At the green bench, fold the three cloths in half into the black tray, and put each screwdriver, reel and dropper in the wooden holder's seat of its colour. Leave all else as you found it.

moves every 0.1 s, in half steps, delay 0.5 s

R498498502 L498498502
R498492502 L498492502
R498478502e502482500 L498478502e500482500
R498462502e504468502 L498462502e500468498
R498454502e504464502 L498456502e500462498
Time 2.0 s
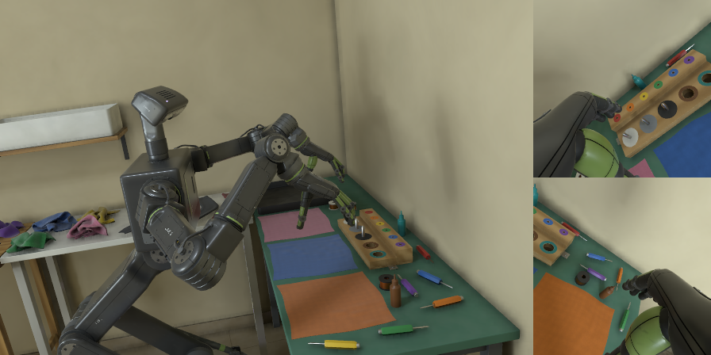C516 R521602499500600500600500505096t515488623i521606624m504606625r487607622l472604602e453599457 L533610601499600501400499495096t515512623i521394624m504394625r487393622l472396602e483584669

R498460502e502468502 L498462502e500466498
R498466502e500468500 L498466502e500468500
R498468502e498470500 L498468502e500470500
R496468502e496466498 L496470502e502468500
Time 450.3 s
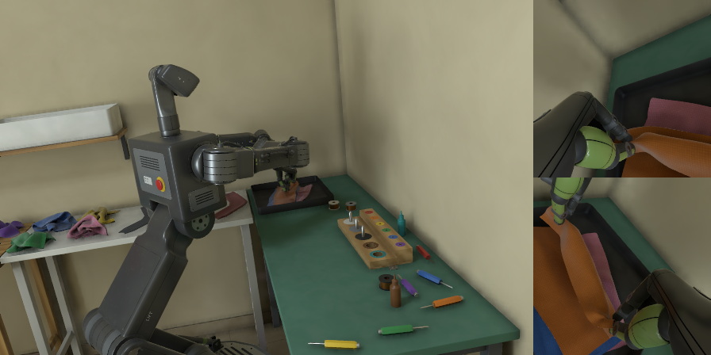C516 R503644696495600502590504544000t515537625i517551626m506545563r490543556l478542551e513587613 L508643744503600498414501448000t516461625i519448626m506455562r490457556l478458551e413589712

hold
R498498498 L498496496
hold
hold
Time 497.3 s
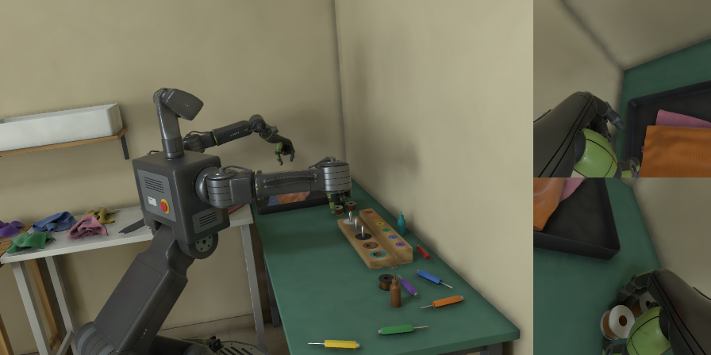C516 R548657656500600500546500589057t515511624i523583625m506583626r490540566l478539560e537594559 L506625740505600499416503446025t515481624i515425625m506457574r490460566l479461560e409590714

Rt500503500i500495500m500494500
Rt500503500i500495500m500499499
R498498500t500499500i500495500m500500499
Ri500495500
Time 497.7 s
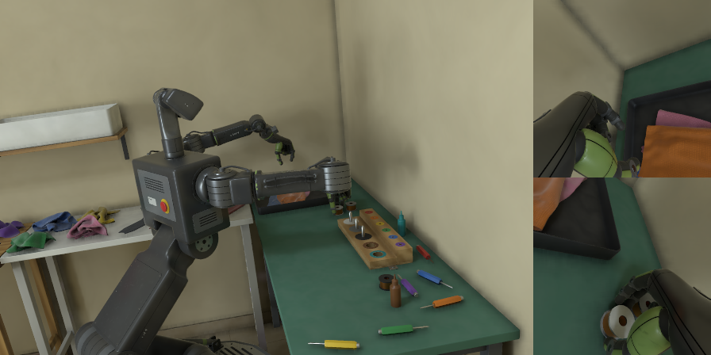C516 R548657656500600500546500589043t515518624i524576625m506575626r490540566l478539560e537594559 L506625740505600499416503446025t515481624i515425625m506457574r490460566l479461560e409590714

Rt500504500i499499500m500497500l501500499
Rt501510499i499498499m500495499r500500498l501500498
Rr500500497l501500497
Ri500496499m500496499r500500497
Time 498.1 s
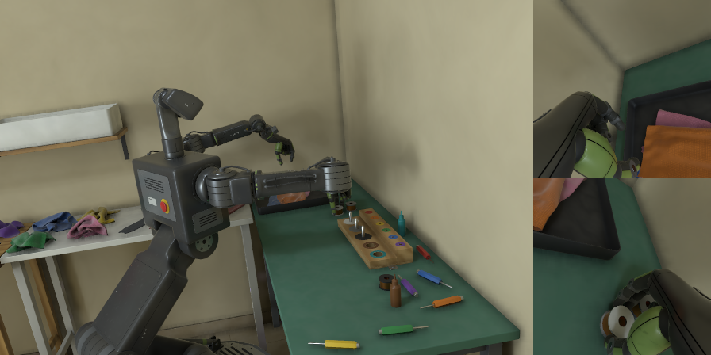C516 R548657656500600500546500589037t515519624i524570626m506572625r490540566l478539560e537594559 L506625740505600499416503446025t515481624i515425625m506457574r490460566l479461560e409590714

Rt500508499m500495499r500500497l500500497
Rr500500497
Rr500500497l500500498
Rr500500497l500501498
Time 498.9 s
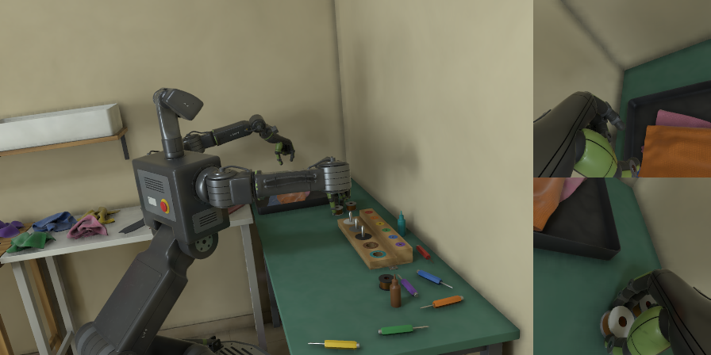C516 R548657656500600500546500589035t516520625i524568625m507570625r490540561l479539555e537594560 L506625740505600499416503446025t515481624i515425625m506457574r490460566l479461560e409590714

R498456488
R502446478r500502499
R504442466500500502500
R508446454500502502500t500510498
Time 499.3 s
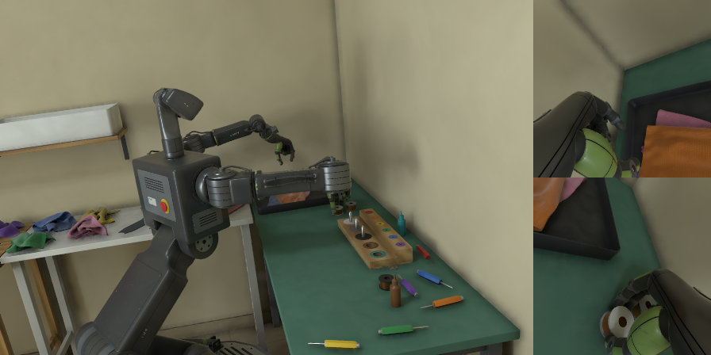C516 R548656656500600500546500589035t516520625i524568625m507570625r490540559l479540553e537594560 L506625740505600499416503446025t515481624i515425625m506457574r490460566l479461560e409590714

R509450448t500511498r500501499
R509458440500502500500i499496499m500494498l500501499
R509470436500504500500t500511498i499495499
R513478432500504500500r500500499
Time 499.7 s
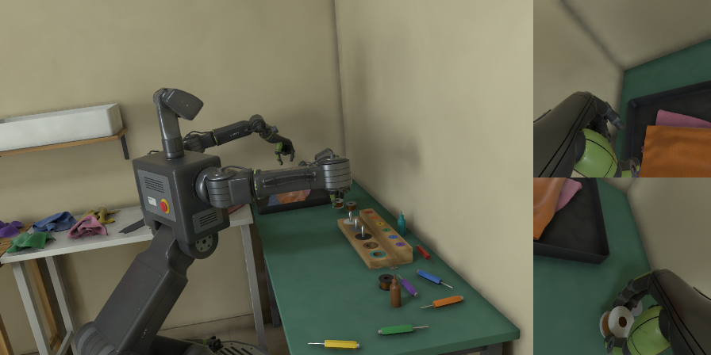C516 R549645651500600500546500589035t516520625i524568625m507570625r490542557l478541552e537589554 L506625740505600499416503446025t515481624i515425625m506457574r490460566l479461560e409590714

R513484430500504502500
R511488432500506502500
R509490438
R508492452498502500500
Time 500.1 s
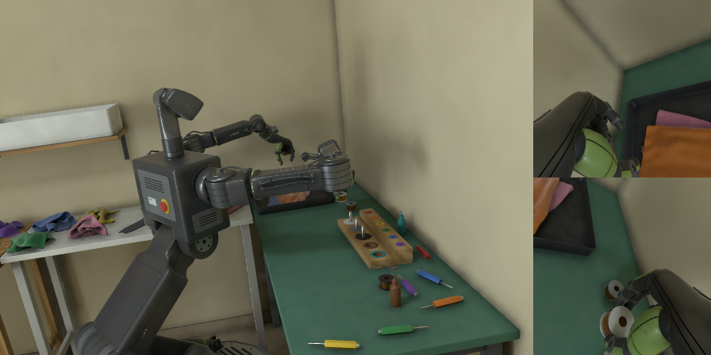C516 R551637640500600500547499588034t515520624i524568625m507571625r490543557l478542551e536587545 L506625740505600499416503446025t515481624i515425625m506457574r490460566l479461560e409590714

R506494470498502500500
R502496486500502500500
hold
R498498498
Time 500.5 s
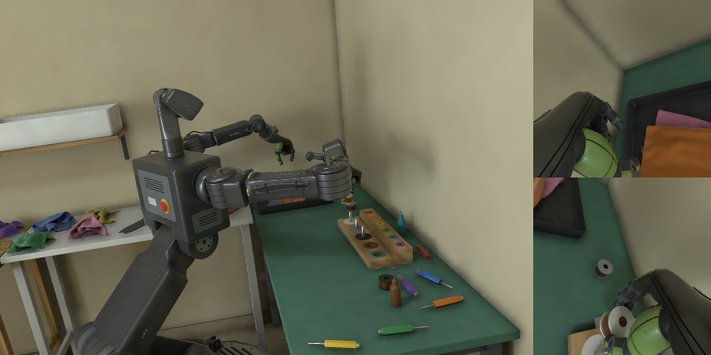C516 R554634624500600501551499586034t515520624i524568625m507570625r490543556l478542551e531588528 L506625740505600499416503446025t515481624i515425625m506457574r490460566l479461560e409590714

hold
hold
hold
R496500500
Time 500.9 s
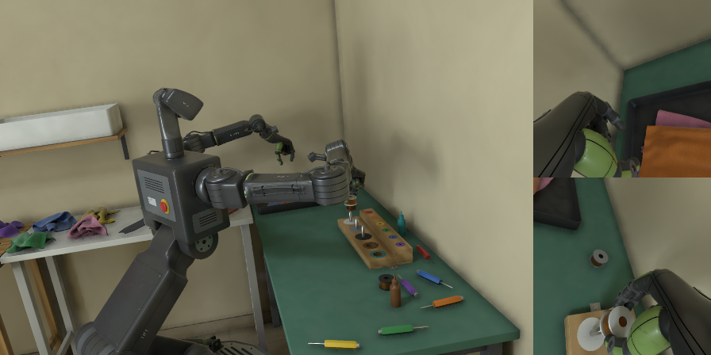C516 R556634619500600500552500586034t515520624i524568625m507570625r490543556l478542551e530588524 L506625740505600499416503446025t515481624i515425625m506457574r490460566l479461560e409590714

R496502500
R496506500
R496508500
R496508498e500498502
R496508498e500494502
R496508498
R496508500
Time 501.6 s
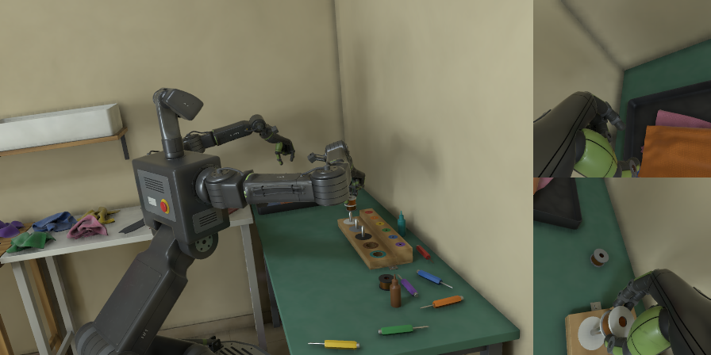C516 R555634619500600500552500586034t515520624i524568625m507570625r490543556l478542551e529588524 L506625740505600499416503446025t515481624i515425625m506457574r490460566l479461560e409590714

R496508500
R496508500
R498510498
R498508498
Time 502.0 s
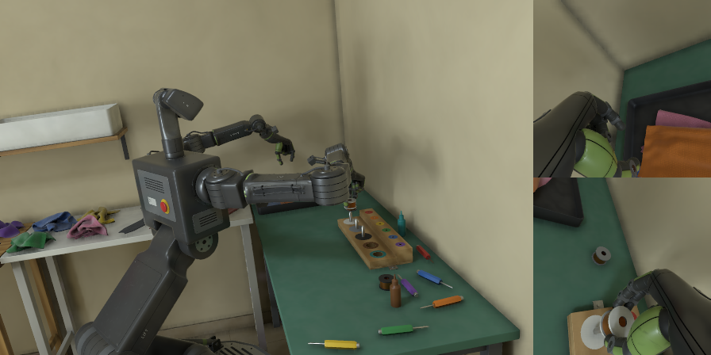C516 R555637619500600500552500586034t515520624i524568625m507570625r490543556l478542551e529588524 L506625740505600499416503446025t515481624i515425625m506457574r490460566l479461560e409591714

R498508500
R498508500
R498508500
R498508500
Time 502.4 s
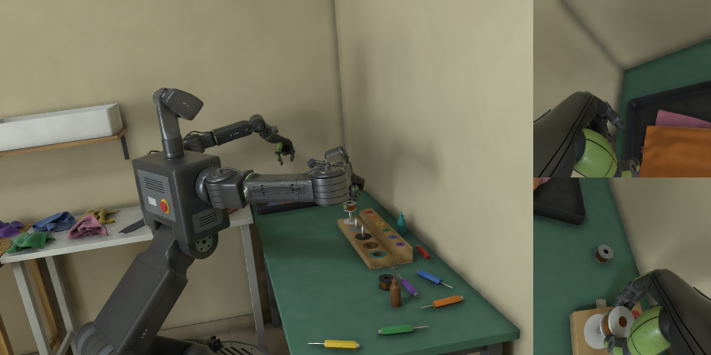C516 R554639619500600500552500586034t515520624i524568625m507570625r490543556l478542551e529589524 L506625740505600499416503446025t515481624i515425625m506457574r490460566l479461560e409590714

R498510500
R498510500
R498508500
R498508500
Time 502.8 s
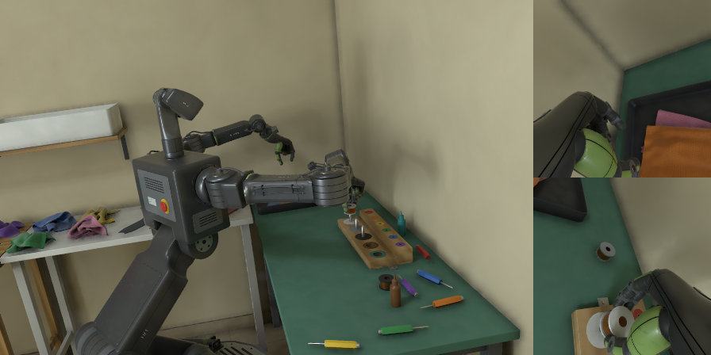C516 R555642619500600500552500586034t515520624i524568625m507570625r490543556l478542551e529589524 L506625740505600499416503446025t515481624i515425625m506457574r490460566l479461560e409590714

R498508500
R498508500
R498508500
R498508500
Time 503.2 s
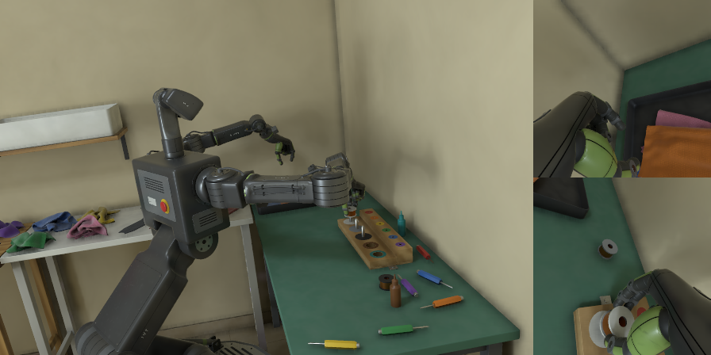C516 R555644619500600500552500586034t515520624i524568625m507570625r490543556l478542551e529590524 L506625740505600499416503446025t515481624i515425625m506457574r490460566l479461560e409590714

R498508500
R496508500
R496508498
R498508498
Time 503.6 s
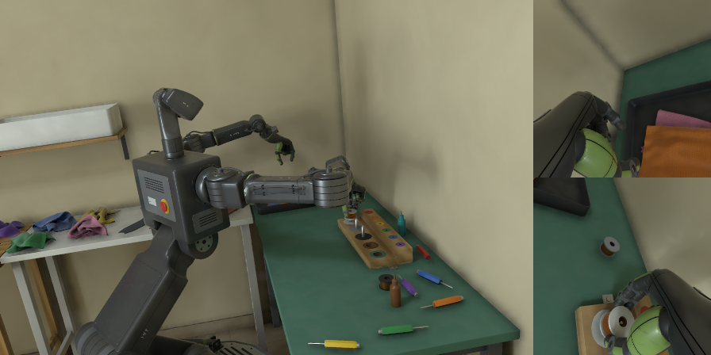C516 R555647619500600500552500586034t515520624i524568625m507570625r490543556l478542551e530591524 L506625740505600499416503446025t515481624i515425625m506457574r490460566l479461560e409590714

R498504500
R498498500i500496499m499494498
hold
hold
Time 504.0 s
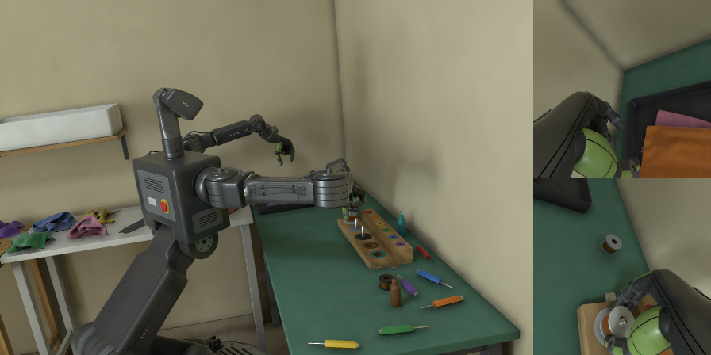C516 R555649619500600500552500586034t515520624i524568625m507570625r490543556l478542551e530591524 L506625740505600499416503446025t515481624i515425625m506457574r490460566l479461560e409590714

hold
hold
hold
Rt499510498i500497499
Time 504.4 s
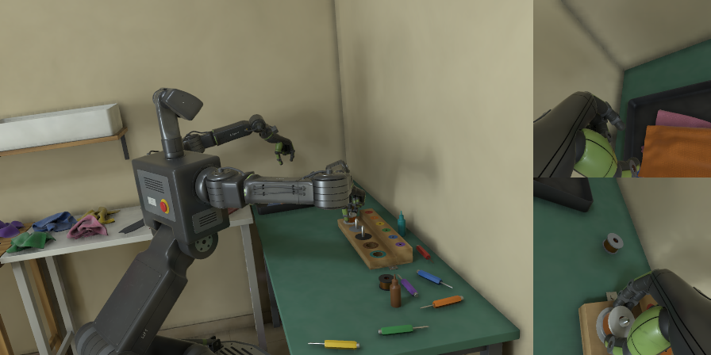C516 R554650619500600500552500586034t515520624i524568625m506570625r490543556l478542551e530592524 L506625740505600499416504446025t515481624i515425625m506457574r490460566l479461560e409590714

Rt500505499i500499499m500497499
Rt500499500i500501500m500501500
Rt500498500i500502500m500502500
Rt500496500i500504500m500504500
Rt500491500i500511500m500509500r500499502l500499502
Rt500494500r500497504l500499503
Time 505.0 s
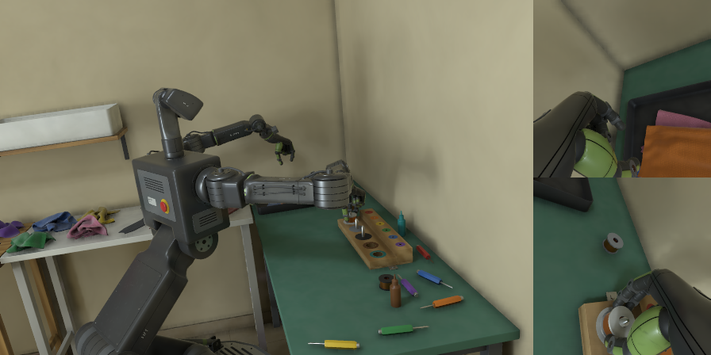C516 R554650619500600500552500586034t515520624i524568625m506570625r490543556l478542551e530592524 L506625740505600499416503446025t515481624i515425625m506457574r490460566l479461560e409590714

Rt500497500i499507500r500498506l501498506
Rt500501500r500499503l500499504
Rt500501500r500500502l500500502
Rr500500502l500500502
hold
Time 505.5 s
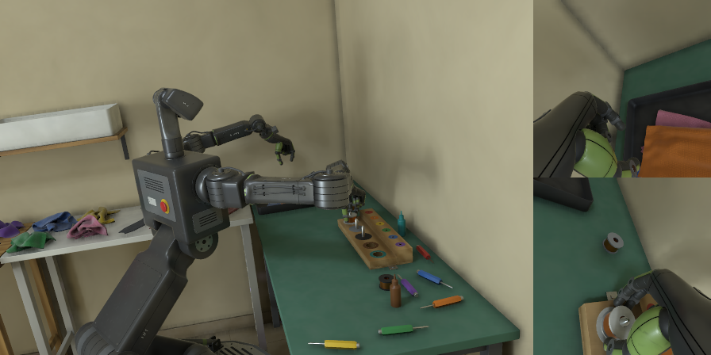C516 R555650619500600500552500586045t515515624i524574625m506576625r490543556l478542551e530592524 L506625740505600499416503446025t515481624i515425625m506457574r490460566l479461560e409590714

Rr500500502
Rr500500502l501500501
R498492500r500500502
R498484500r500500502
R498470504l500499501
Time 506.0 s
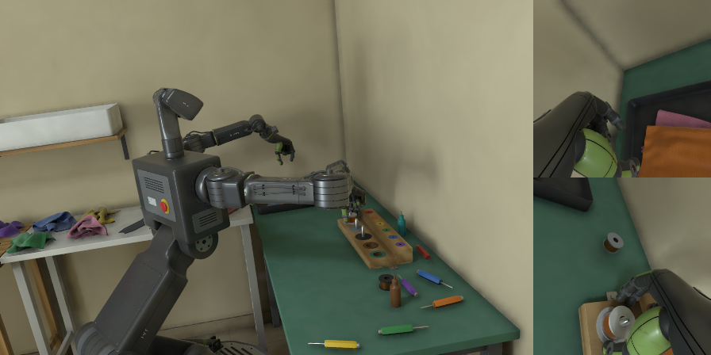C516 R555650619500600500552500586053t515513624i523581625m506581625r490540563l478540558e530592524 L506625740505600499416503446025t515481624i515425625m506457574r490460566l479461560e409590714

R498456510
R500450522500502500500
R502452534500504500500
R505462550498506498500
R507476562498506498500
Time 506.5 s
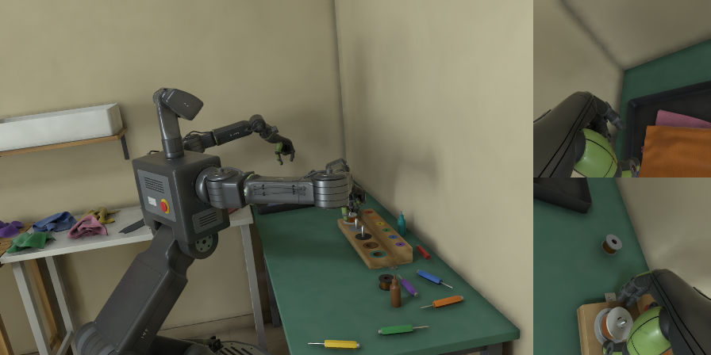C516 R555648619500600500552500586053t515513624i523581625m506581625r490540566l479540559e530591524 L506625740505600499416503446025t515481624i515425625m506457574r490460566l479461560e409590714

R509490570500506498500
R511500572500506498500
R511508574500508498500
R513510572500508500500e509494576
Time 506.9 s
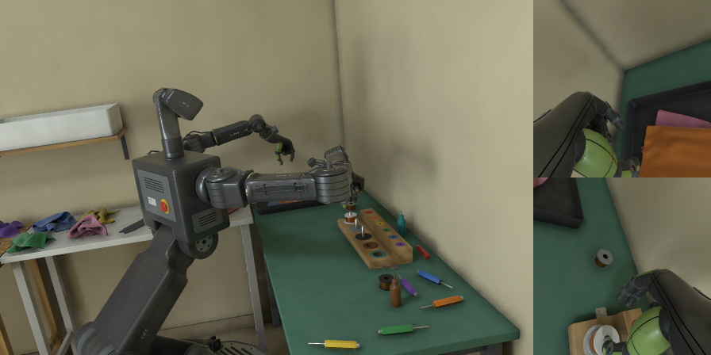C516 R555638625500600500553500585053t515513624i523581625m506581625r490540566l478539559e531589528 L506625740505600499416504446025t515481624i515425625m506457574r490460566l479461560e409590714

R513516570502506498500
R511522568502506498500
R509530558
R508532546500504498500
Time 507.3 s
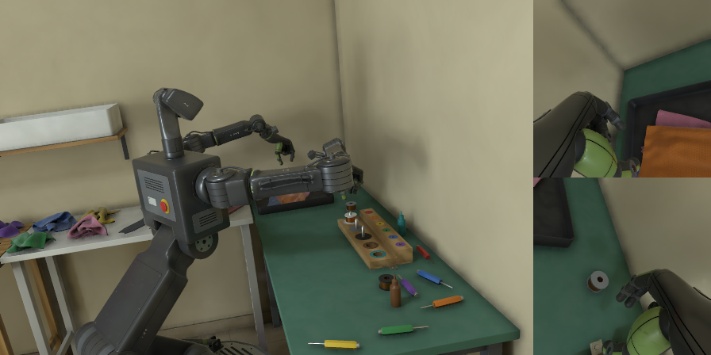C516 R558637641500600499557500582053t515513624i523581625m506581625r490540566l478539559e536587543 L506625740505600499416503446025t515481624i515425625m506457574r490460566l479461560e409590714

R504528530
R502518518502502498500
R500508508
R498502502
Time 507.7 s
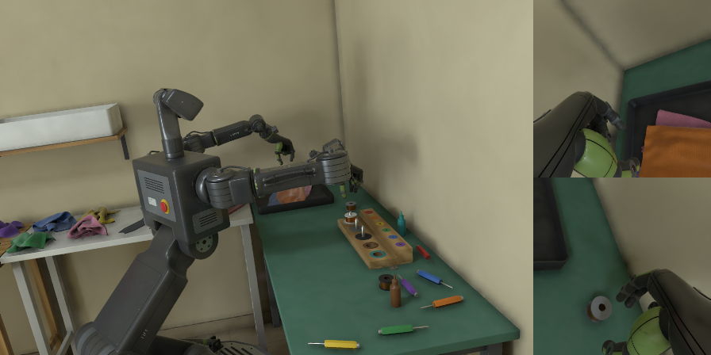C516 R561643656500600499561501579053t515513624i523581625m506581625r490540566l478539559e537587560 L506625740505600499416504446025t515481624i515425625m506457574r490460566l479461560e409591714

hold
hold
hold
R500500498
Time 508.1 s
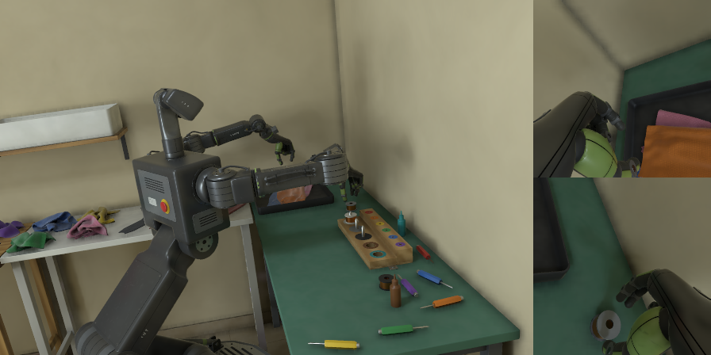C516 R562648663500600500563500578053t515513624i523581625m506581625r490540566l478539559e536590568 L506625740505600499416503446025t515481624i515425625m506457574r490460566l479461560e409591714

R500506498
R498516498
R498522498
R498526498
R500524500
R500516500
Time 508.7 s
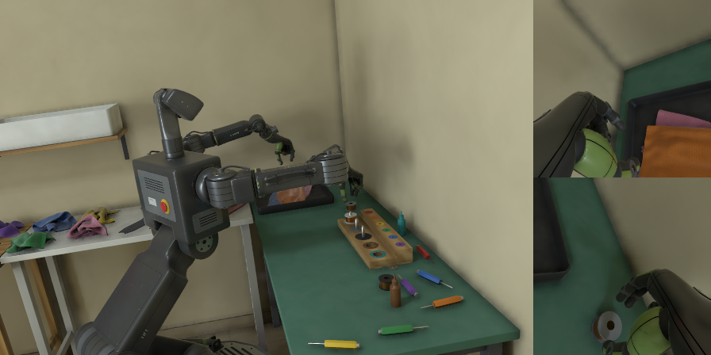C516 R562649663500600500563500578053t515513624i523581625m506581625r490540566l478539559e536591569 L506625740505600499416503446025t515481624i515425625m506457574r490460566l479461560e409591714

R498510498
hold
hold
hold
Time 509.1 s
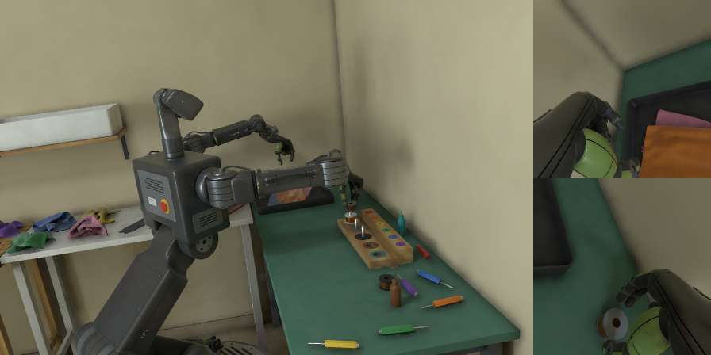C516 R562654663500600500563500578053t515513624i523581625m506581625r490540566l478539559e536593569 L506625740505600499416503446025t515481624i515425625m506457574r490460566l479461560e409591714

Rt500505500i500495500m500495500
hold
Rt500505500i500495500m500495500
Rt500504500i500496500m501495500
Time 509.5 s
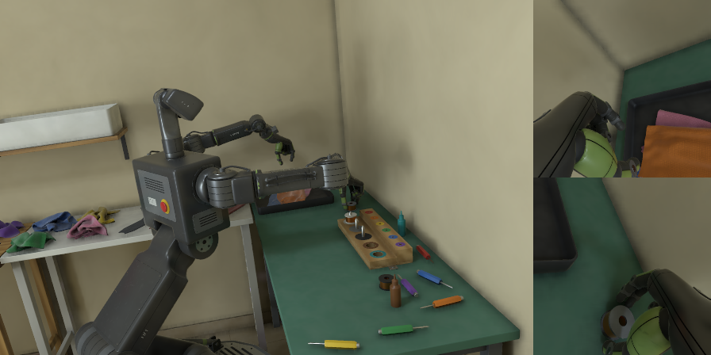C516 R562657663500600500563500578053t515513624i523581625m506581625r490540566l478539559e536594569 L506625740505600499416503446025t515481624i515425625m506457574r490460566l479461560e409591714

Rt500504500i500496500m501495500
Rt500504500i500496500m500495500
Rt500499500i500496500m500501500
Ri500496500m500501500
Rt500503499i500501500m500498499
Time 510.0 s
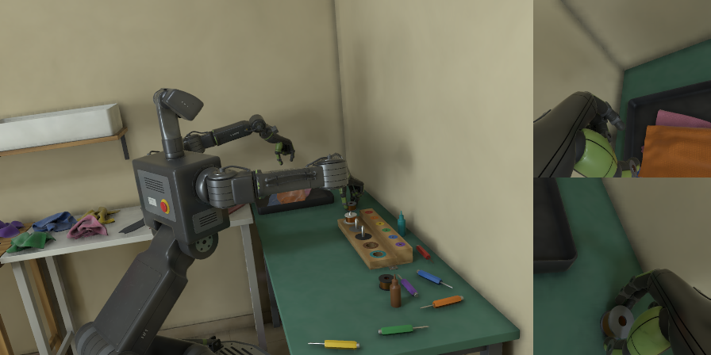C516 R562657663500600500563500578044t515517624i523576625m506576625r490540566l478539559e536594569 L506625740505600499416503446025t515481624i515425625m506457574r490460566l479461560e409591714

Rt500509499i500500499m500496499r500500499l500500499
Rr500500497l501500497
Rt500505500i500499500
Rt500505499i500498500m500496499r500500497l501500497
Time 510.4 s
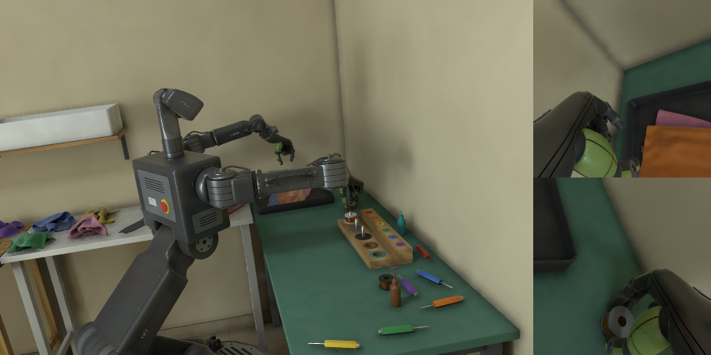C516 R562657663500600500563500578039t515518625i524571625m506573625r490540566l478539559e536594569 L506625740505600499416503446025t515481624i515425625m506457574r490460566l479461560e409591714

Rt500506499i500497500r500500497
Rt501507499m500495499r500500497l500501498
Ri499497500r500500497l500501498
Rl500501498
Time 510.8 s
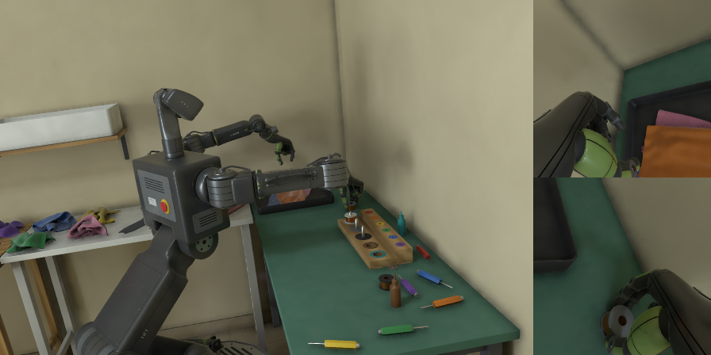C516 R562657663500600500563500578037t515520624i524572625m506573625r490540564l479539557e536594569 L506625740505600499416503446025t515481624i515425625m506457574r490460566l479461560e409591714

R498494498r500501498
R498486496l500501499
R498470488
R498454476r499501499l500501499
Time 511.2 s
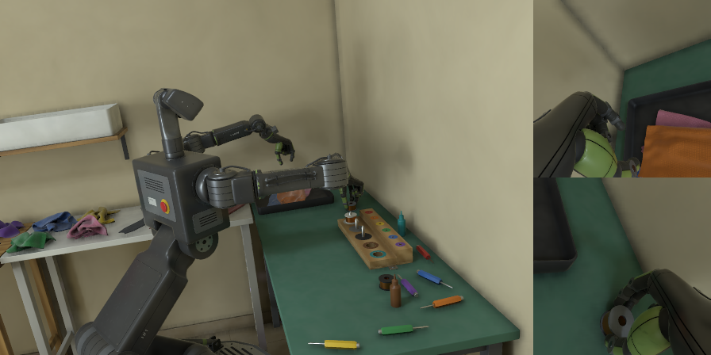C516 R562657663500600500563500578036t515520624i524571625m507572625r490540561l479540555e536594569 L506625740505600499416503446025t515481624i515425625m506457574r490460566l479461560e409591714

R496446460
R493442444500498502500t500509499r500501499
R491446432t500510498i500496499r500501499l500500499
R489454424m500494498r500501498
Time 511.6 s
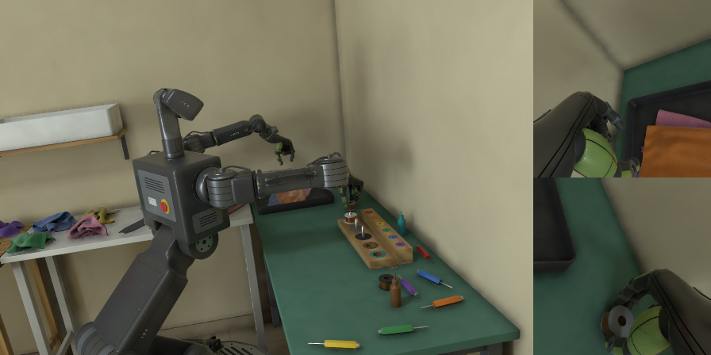C516 R562655662500600500563500578036t516520624i523571625m507572625r490541558l479541553e536594569 L506625740505600499416503446025t515481624i515425625m506457574r490460566l479461560e409591714

R489462420
R489470416500498502500
R489476412
R489484410498498502500
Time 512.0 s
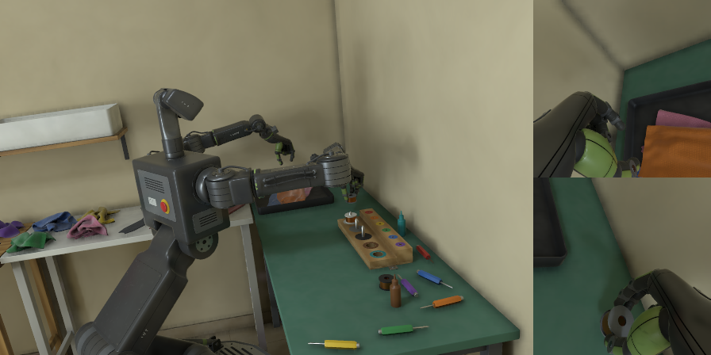C516 R561643652500600500562500578036t515521625i523571625m507572625r490542558l478542552e537589560 L506625740505600499416503446025t515481624i515425625m506457574r490460566l479461560e409591714

R491490408
R491496408500498502500
R491498414
R491500424
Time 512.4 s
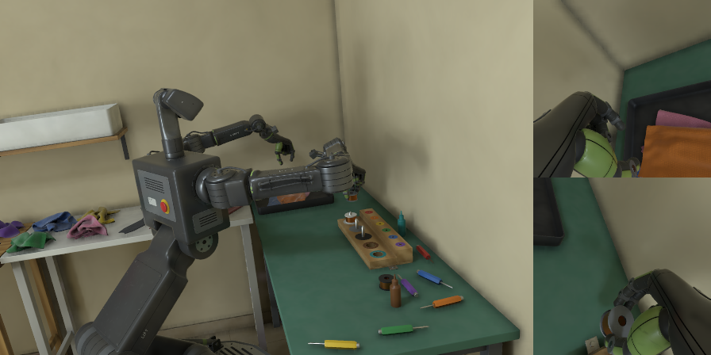C516 R559636634500600501562499579036t515521624i524570625m507572625r490543556l478541551e535587542 L506625740505600499416503446025t515481624i515425625m506457574r490460566l479461560e409591714

R493500440
R496500462
R498500480
R498498494
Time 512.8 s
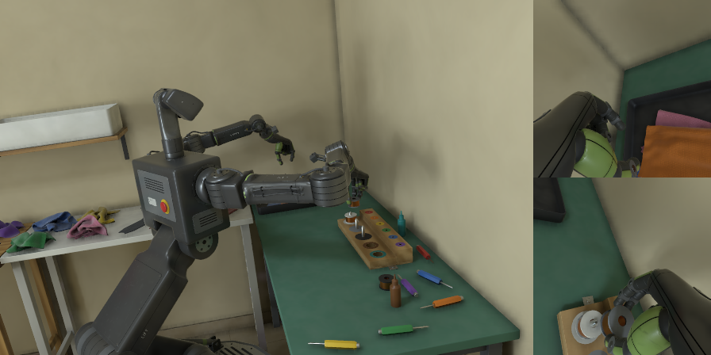C516 R558634614500600500561500579036t515520624i524570625m507572625r490543556l478541551e529588522 L506625740505600499416503446025t515481624i515425625m506457574r490460566l479461560e409591714

hold
hold
hold
hold
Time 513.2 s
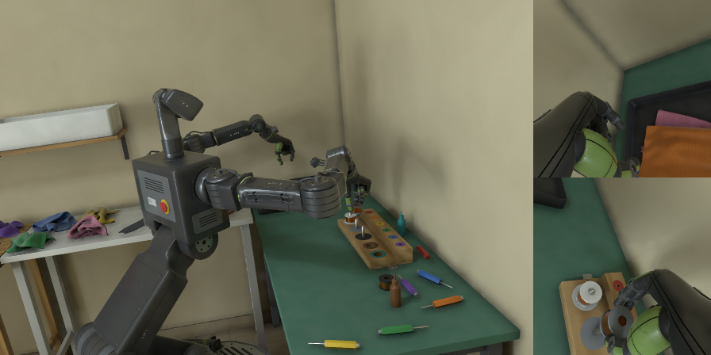C516 R557635602500600500561500580036t515520624i524570625m507572625r490543556l478541551e521591510 L506625740505600499416503446025t515481624i515425625m506457574r490460566l479461560e409591714

R498498500
R498502500
R498506500
R496506500
R496508500
R498508500
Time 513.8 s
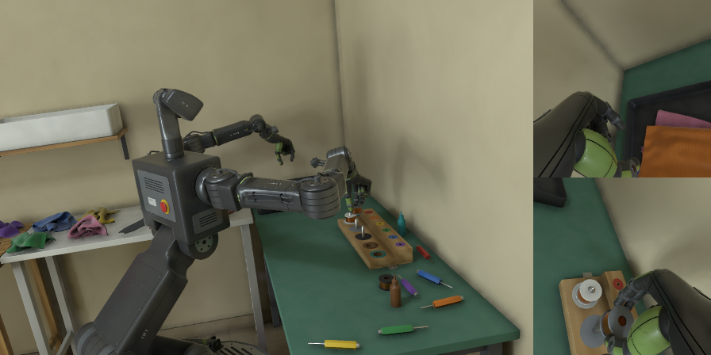C516 R557635602500600500561500580036t515520624i524570625m507572625r490543556l478541551e521591510 L506625740505600499416503446025t515481624i515425625m506457574r490460566l479461560e409591714

R498508500
R496508500
R496508500
R498508500
